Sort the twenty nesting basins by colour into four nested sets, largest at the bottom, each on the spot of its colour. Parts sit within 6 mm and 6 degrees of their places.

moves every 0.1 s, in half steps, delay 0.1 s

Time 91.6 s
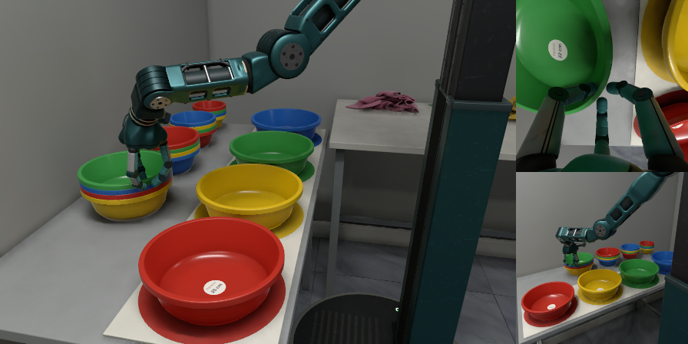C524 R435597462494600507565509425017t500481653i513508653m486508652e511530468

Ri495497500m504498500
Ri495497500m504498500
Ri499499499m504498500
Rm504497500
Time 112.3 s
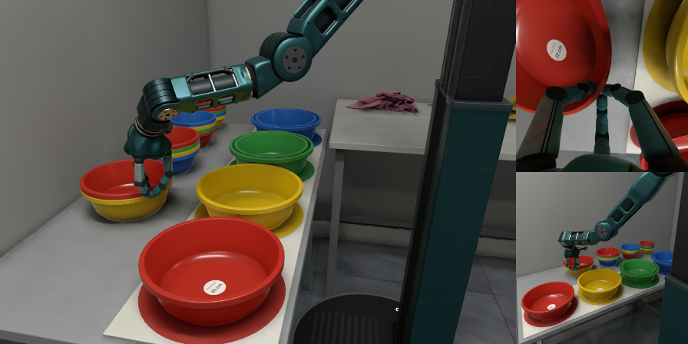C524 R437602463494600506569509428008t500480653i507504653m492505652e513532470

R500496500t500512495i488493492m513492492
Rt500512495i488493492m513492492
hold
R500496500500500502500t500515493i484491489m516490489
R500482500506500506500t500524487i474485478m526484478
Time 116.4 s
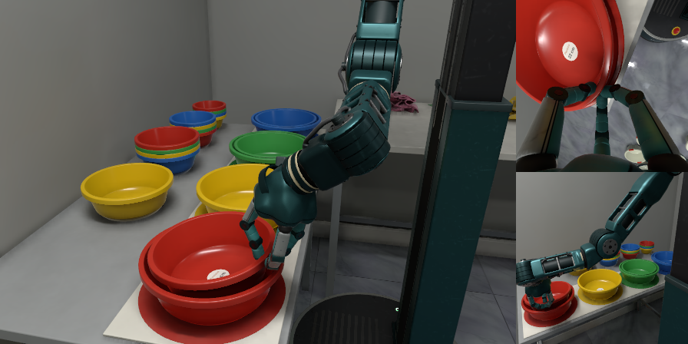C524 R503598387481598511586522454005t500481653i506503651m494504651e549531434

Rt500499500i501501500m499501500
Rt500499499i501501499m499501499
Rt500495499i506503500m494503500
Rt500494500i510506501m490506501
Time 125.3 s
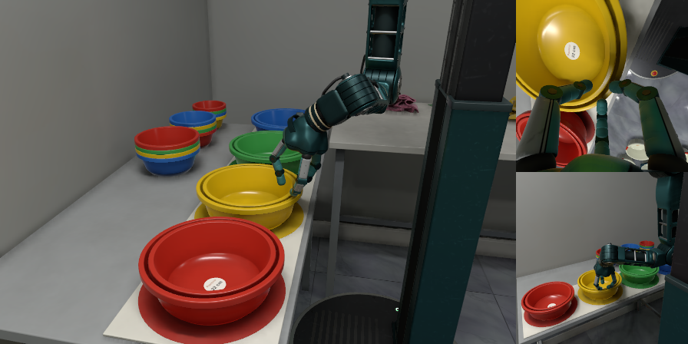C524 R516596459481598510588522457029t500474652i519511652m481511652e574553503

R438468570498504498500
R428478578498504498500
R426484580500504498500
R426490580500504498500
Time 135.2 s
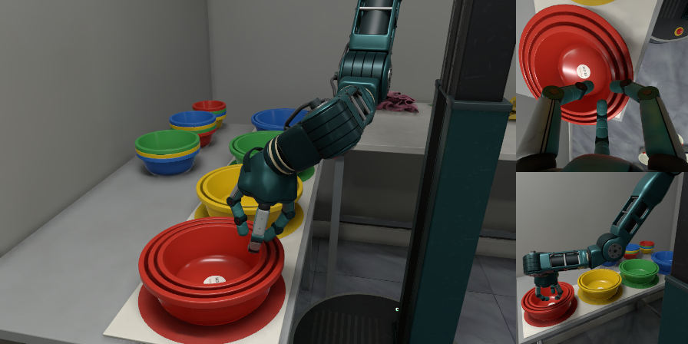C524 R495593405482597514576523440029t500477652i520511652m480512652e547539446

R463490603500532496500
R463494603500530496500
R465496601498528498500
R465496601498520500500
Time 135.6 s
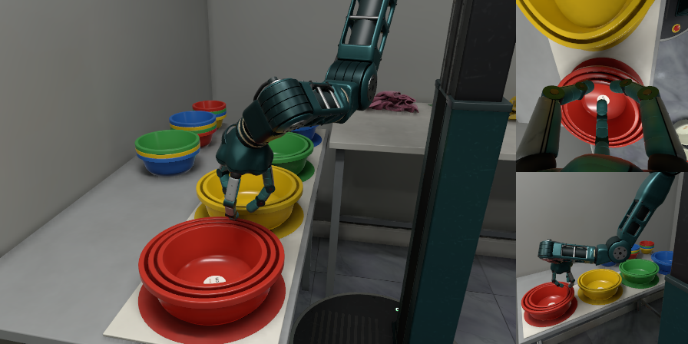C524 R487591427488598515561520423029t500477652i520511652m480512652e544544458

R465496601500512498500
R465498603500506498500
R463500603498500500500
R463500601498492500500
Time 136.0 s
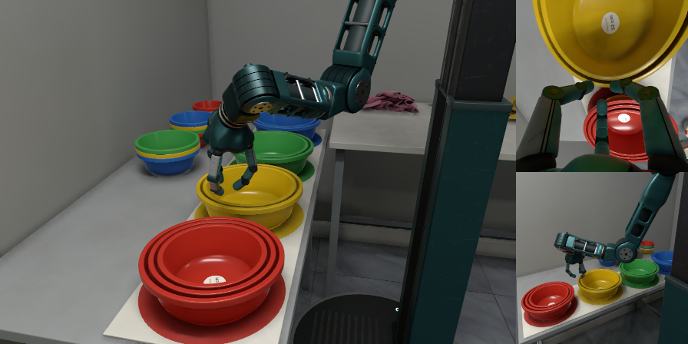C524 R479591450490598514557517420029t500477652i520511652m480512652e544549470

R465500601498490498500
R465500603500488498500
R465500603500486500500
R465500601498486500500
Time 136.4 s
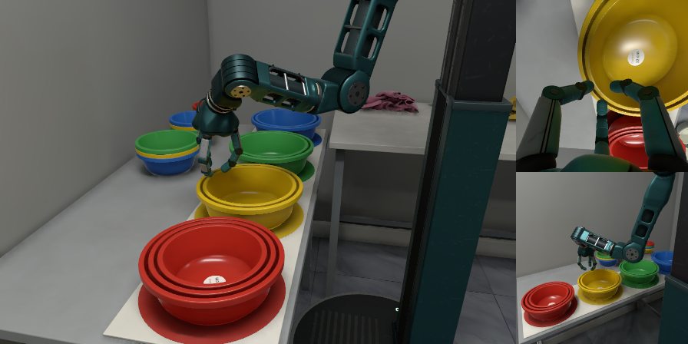C524 R471591473490599511565515425029t500477652i520511652m480512652e546551481

R465500601498486498500
R465500603498486498500
R465502601498486500500
R465502601500484500500
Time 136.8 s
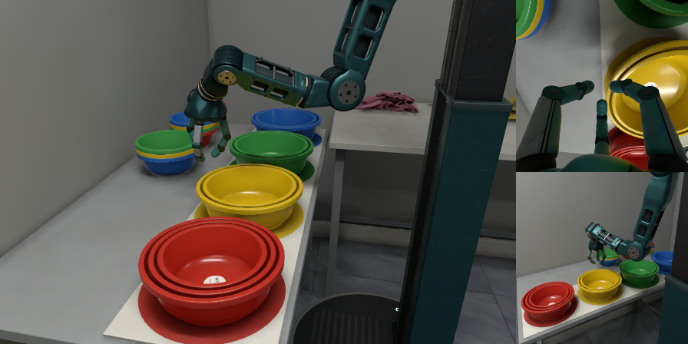C524 R463591495491599508572512432029t500477652i520511652m480512652e545551487

R465502603500484498500
R463502603498484498500
R465504599498486500500
R470506585500488500500
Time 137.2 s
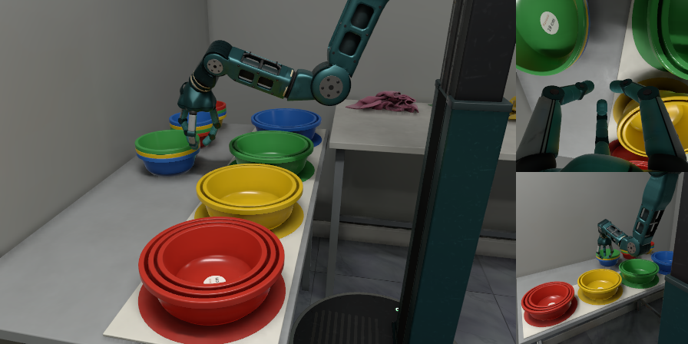C524 R455592518492600505580509441029t500477652i520511652m480512652e538549495

R476506569500490500500
R483508548500492500500
R489508530500494500500
R494506514
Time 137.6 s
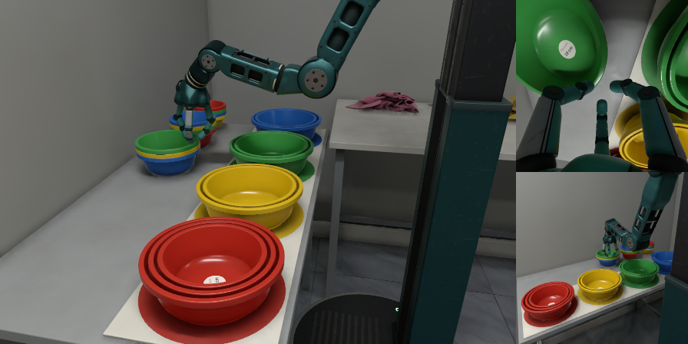C524 R451594529493600504584509446029t500477652i520511652m480512652e533547500

hold
hold
hold
R500514500
R500528500t500503500i498499500m502499500
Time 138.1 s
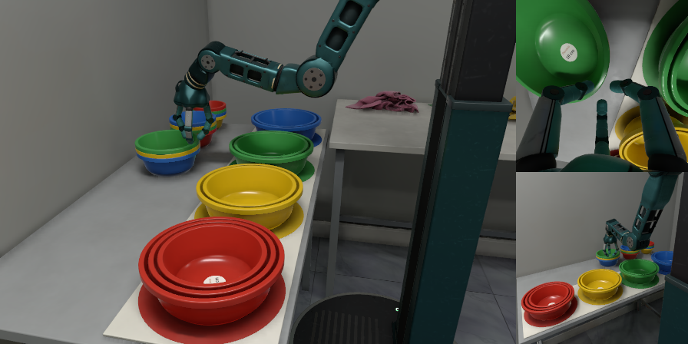C524 R451594530492600505584509447029t500477652i520511652m480512652e533547500

R502532500t500505500i496498500m504498500
R500528500t500505500
R500518500t500505500i496498500m504498500
R500508500t500499500i496498500m504498500
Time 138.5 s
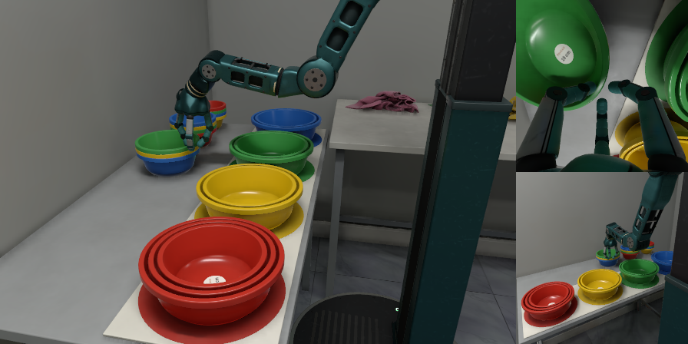C524 R451601530492600505584509447021t500482652i517510652m483510652e534547500

Ri496498500m504498500
Rt500498500i496498500m504497500
Ri496498500m504497500
Ri496498500m505497500
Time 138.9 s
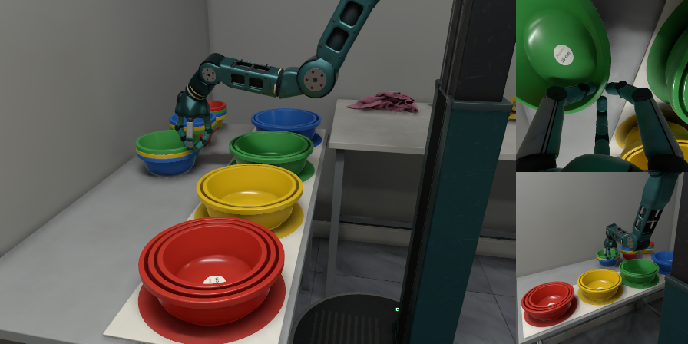C524 R451602530492600505584509447015t500480653i512507652m488507653e534547500

R500500500i496497500m505497500
Ri495497500m505497500
Ri495497500m501500500
Rt500506498i495497497m506497496
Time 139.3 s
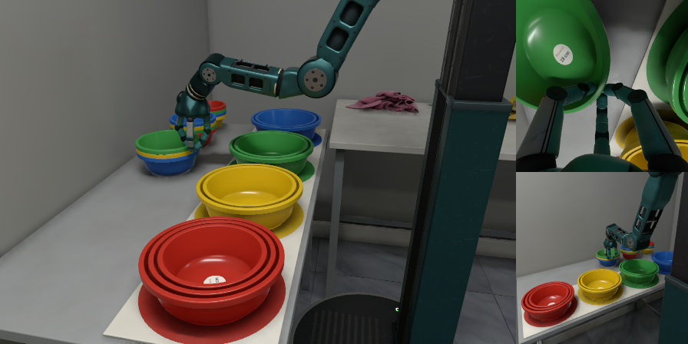C524 R451601530492600505584509447009t500480653i508505653m492505653e534547500

Rt500511495i490494492m512493492
Rt500515493i486491489m516490489
Rm515491490
hold
R500498500m514491491
R500486500506500508500m514491491
R502472498513500518500
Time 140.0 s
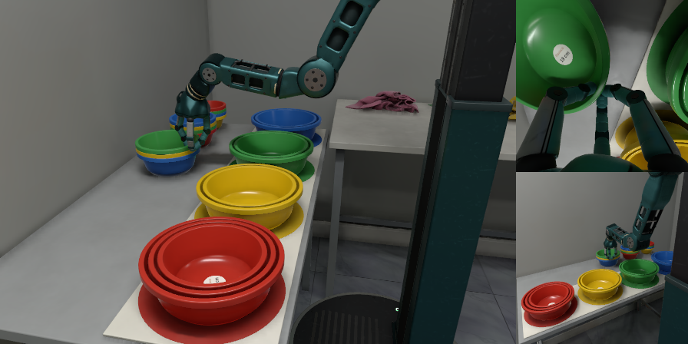C524 R451601530492600505584510447005t500481652i507504652m494503652e535548499

R504464498515500524500
R504462498515500524500i486492490m513491491
R502460498515500522500t500515493m513491491
R502458498513500520500m513491491
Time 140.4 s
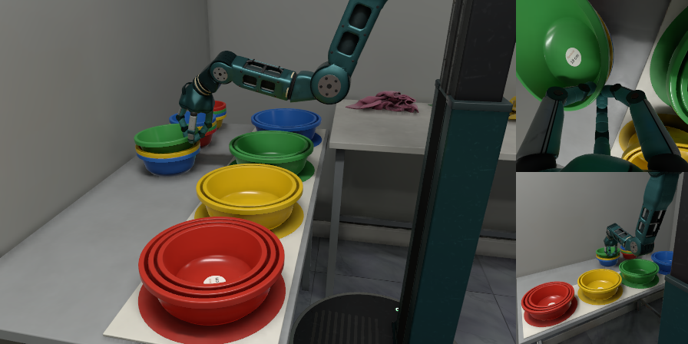C524 R451593530475596516581530449005t500481652i506504651m494503652e545551496

R500456500506500512500m513491491
R500456500m512491491
R498464500m512491491
R500476500i486492491m512491492
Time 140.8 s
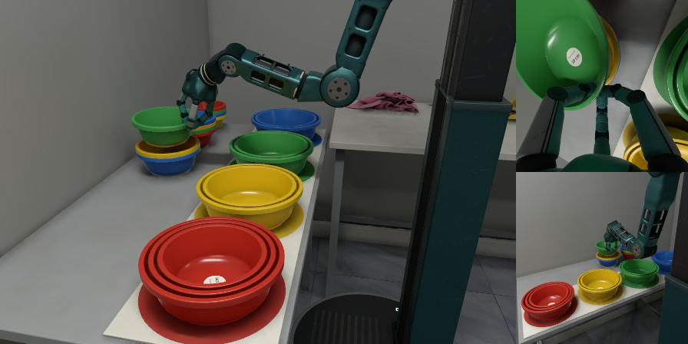C524 R451584530468593520578538450005t500481652i506504651m494503651e546552495

R500488500m512491492
Rm512491492
Rm512491492
Rm512491492
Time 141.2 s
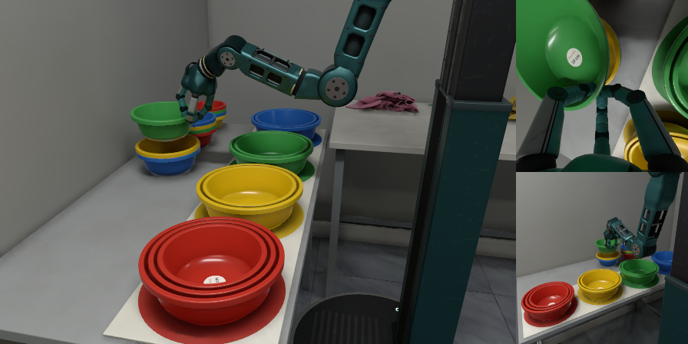C524 R451581530469593520578537450005t500481652i506504651m494503651e545551495

R504498500500502500500m511491492
R522494493500510500500m511491492
R544490483500518498500m511491493
R561490476498526498500m511491493
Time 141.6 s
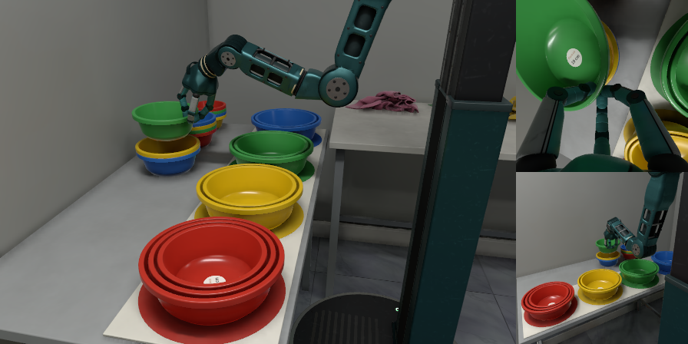C524 R454581529470593521576537446005t500481652i506504651m494503651e548552494

R573494474498532496500m511491493
R577498474496534496500m511490493
R577498474496536496500m511490493
R575498478496536496500i486491491m511490493
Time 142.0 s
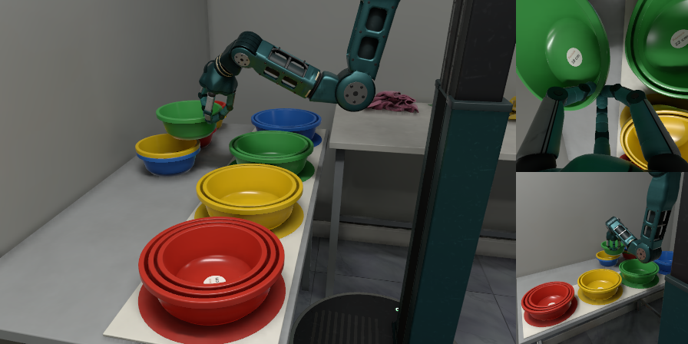C524 R471579523477594525562534429005t500481652i506504651m494503652e557554491

R575500478496536496500m511490493
R577500480496536494500i486491490m510490492
R578500482494536494500i486492491m510490493
R582500484494536496500m510490493
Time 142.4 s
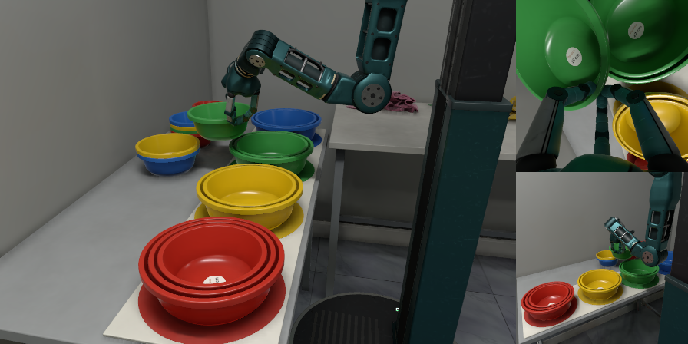C524 R488579519487595527541530414005t500481652i506504651m494503652e565554490

R588504486494534496500m510490493
R588516488494530496500m510490493
R580534490496526496500m510490493
R552554493498516498500m510490493
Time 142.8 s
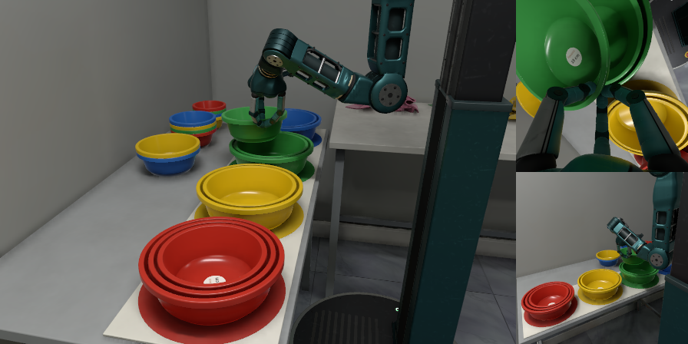C524 R506582515494597524519525405005t500481652i506504651m494503652e576554492

R520566497498508498500m510490493
R504560500m510490493
R500546500t500511495i489493493m507492495
R500534500t500504499i496498498m503497499
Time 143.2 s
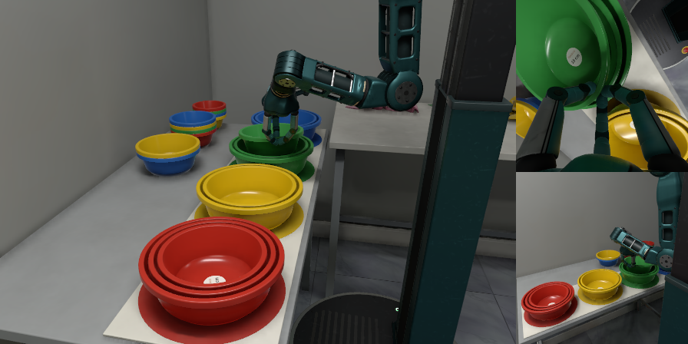C524 R511595515497597523514524404005t500481652i506504651m494503652e581553492

R502522498t500499500i501500500m499500500
R502510498i501501500
R500502500t500499499i501501499m498501499
Rt500498499i502501499
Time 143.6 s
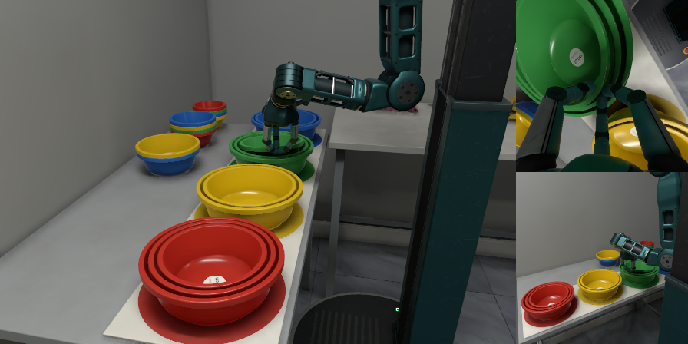C524 R511599515497597524514524404009t500479653i508505652m493504652e581553492

Rt500495499i506504500m493504500
Rt500494500i510506501m488507501
R500500500t500498500m490506501
R496498500i507504501
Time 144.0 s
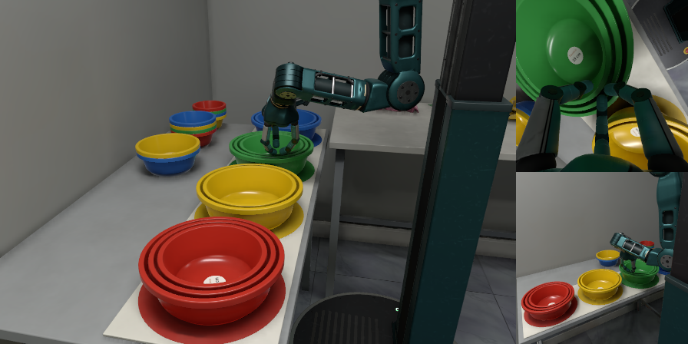C524 R511599515497597524514524404024t500474652i515509652m484509652e581553492

R478488503t500502500m497502500
R454480503498498500500t500503500
R428482506494494498500t500502500
R408486507494492498500
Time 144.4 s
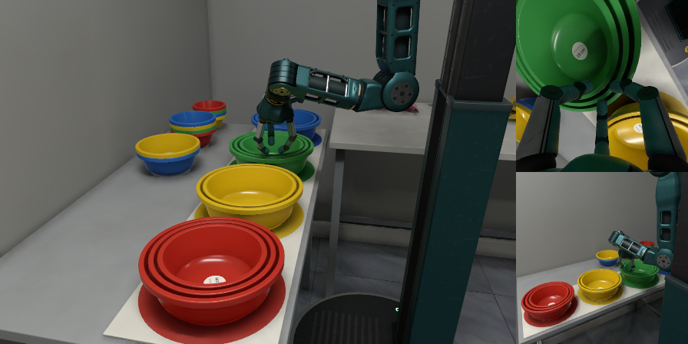C524 R504596515496597522515523404030t500476652i520511652m480512652e572554491

R396490509494494500500
R394494509494492500500
R396496507494492500500
R398498507494492500500
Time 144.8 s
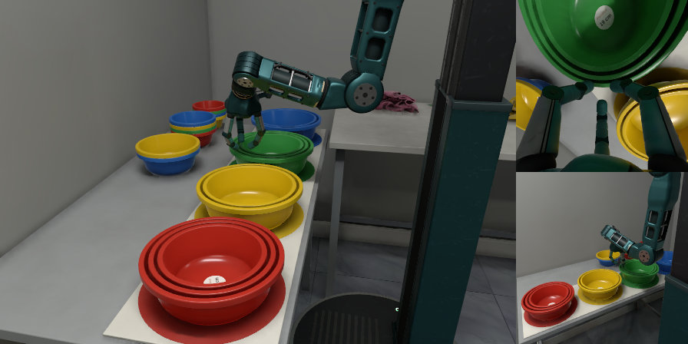C524 R482594517496598517521518404030t500477652i520512652m480512652e550553491

R396500509494492500500
R394500509494492500500
R396500507494492500500
R402502507494494500500
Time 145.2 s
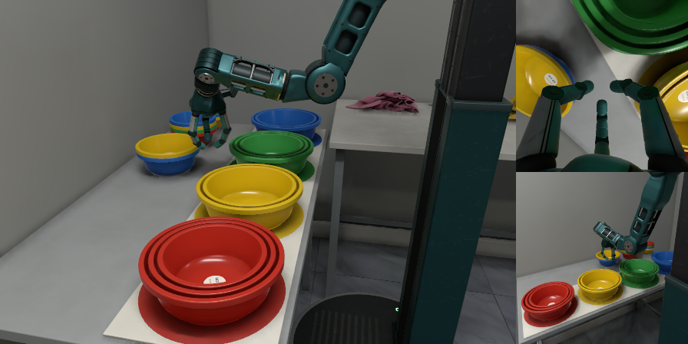C524 R459594519497599512527513405030t500477652i520512652m480512652e528545492

R414506506496494500500
R432508504496494500500
R452510503
R470510503
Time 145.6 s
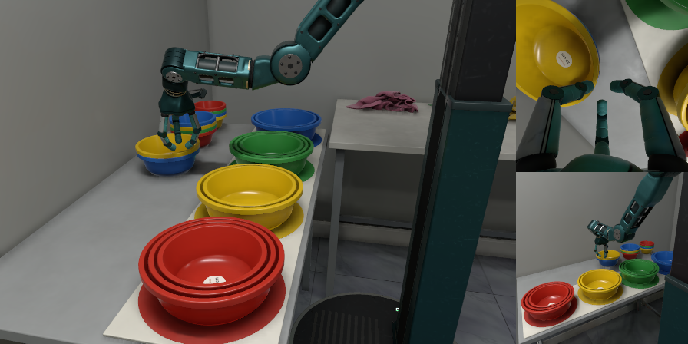C524 R442596520498600509531509405030t500477652i520512652m480512652e515537494

R486506500
hold
R500500500500498500500
hold
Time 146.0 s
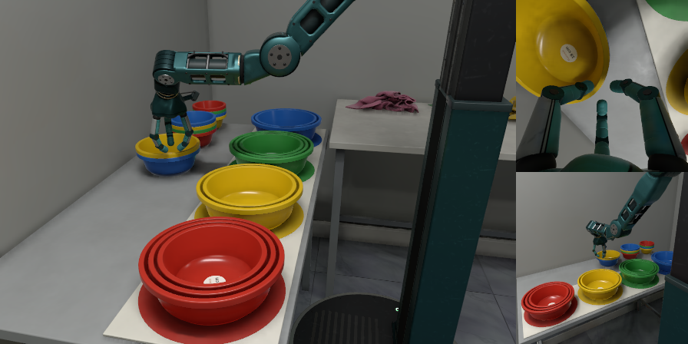C524 R438597520497600509531509405030t500477652i520512652m480512652e511533494

hold
R500514500
R500528500t500502500i498499500m502499500
R500532498t500505500i496498500m504498500
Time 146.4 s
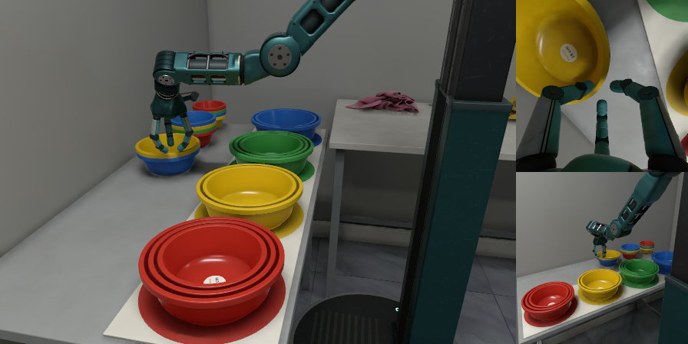C524 R438599520498600508532509406030t500477652i520512652m480512652e510533494

R500528498i496498500
R500518500t500505500i496497500m504498500
R500508500t500499500i496497500m504498500
R500504500i496497500m504498500
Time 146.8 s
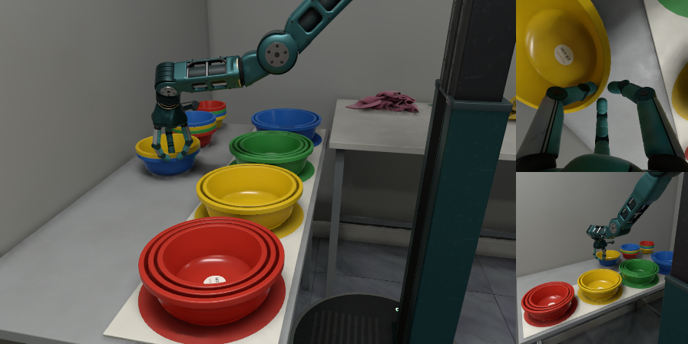C524 R438604520498600508532509406020t500482652i516509653m484509652e509532494

Rt500498500i495497500m504498500
Ri495497500m504497500
Ri495497500m504497500
Ri497498500m505497500
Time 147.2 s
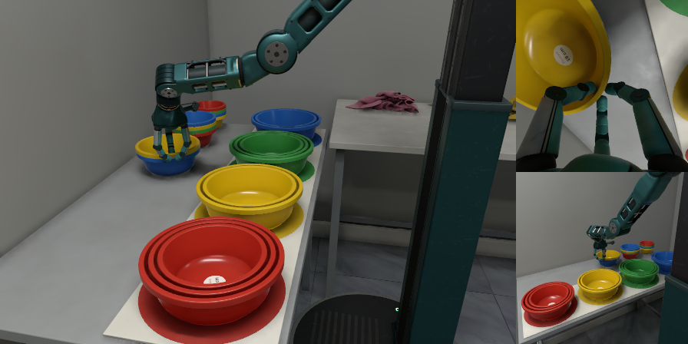C524 R438605520497600508532509406014t500480652i511506653m489507653e509532494

Ri500500499m505497500
Rm505497500
Rt500503499i495497498m503498498
Rt500509497i488493495m508495494
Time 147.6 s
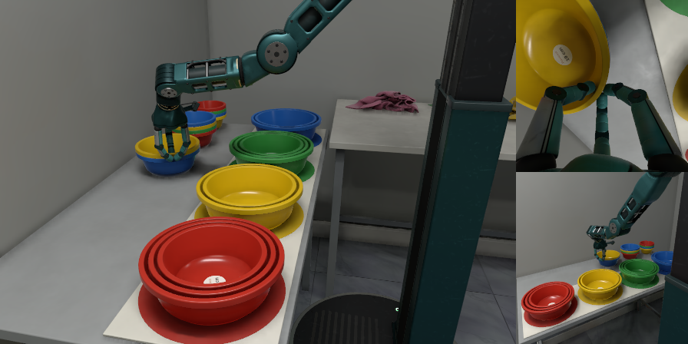C524 R438605520497600508532509406010t500479653i510506652m493504653e509532494

Rt500513494i484491491m514492490
Rt500514494i484491490m514491490
Rt500514494m515491490
R500496500i485491490
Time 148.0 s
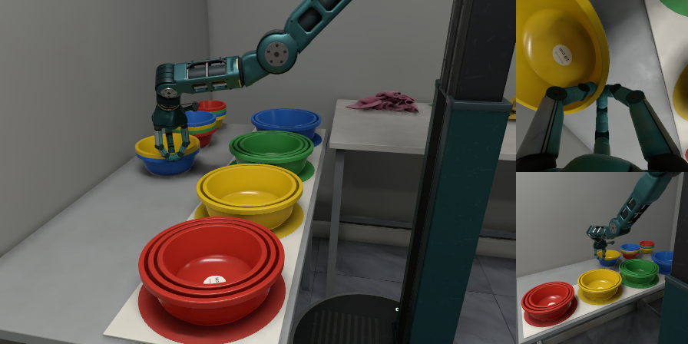C524 R438605520497600509532509406005t500481652i506504652m494503652e509532494

R500484500510500504500i485491490
R502474498520500507500i485491490
R502466496524500509500
R502460496526500509500
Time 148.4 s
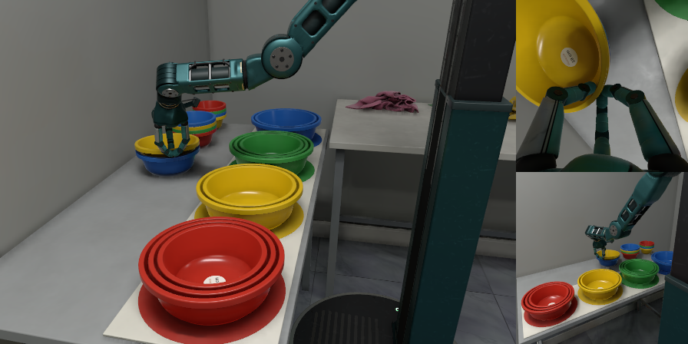C524 R438600520493598520531522407005t500481653i506504652m494503652e513535491

R500458498526500509500i484491490
R500458498522500507500
R500456500512500504500
R500458500
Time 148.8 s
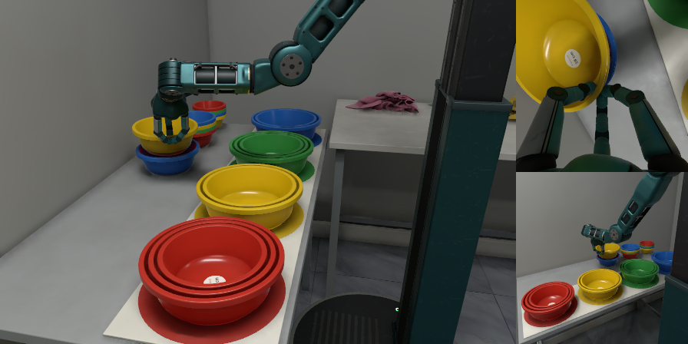C524 R438590520488593535530537412005t500481653i506504652m494503652e516538488

R500466500
R500476500
R500488500
R500496500502502500500
